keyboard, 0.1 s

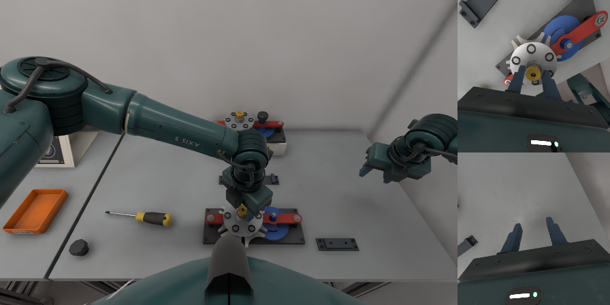R 399 448 350, 13 95 29, 93 -1 -38, 50. L 37 471 259, 0 100 0, 65 0 -76, 35. Base. Head 0 46. Camera 566, 0 72 70, 100 0 0

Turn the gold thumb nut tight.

L> q11
